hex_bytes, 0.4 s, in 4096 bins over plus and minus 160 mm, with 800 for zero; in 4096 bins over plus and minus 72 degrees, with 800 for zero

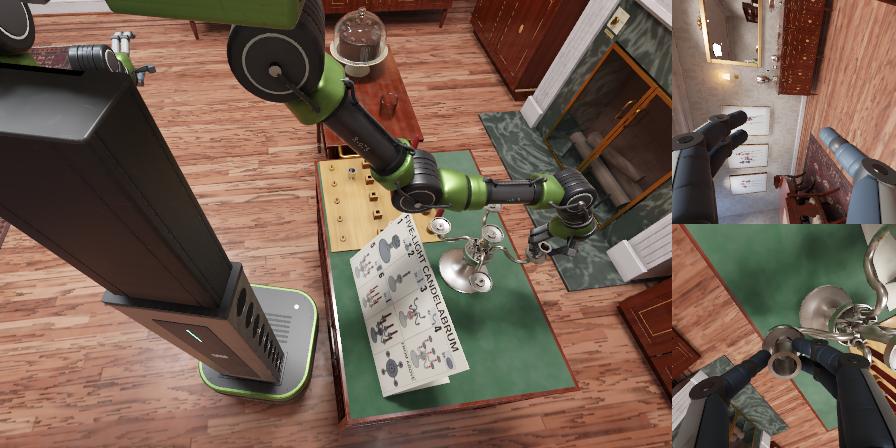R 573 798 428, -4 100 1, -95 -4 30, 24, tips 0 -23 144, 12 17 146, -12 20 146. L -559 584 925, -12 18 98, 2 98 -18, 80, tips 0 49 146, 12 -48 147, -12 -48 147. Base. Camera 1817, 2 85 53, 100 -2 0

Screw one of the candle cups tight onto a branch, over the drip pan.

8118068007F47F6B89F898008CF7A38007507C28007387BC8008008008008008005DB800800800800800800800800800800800800
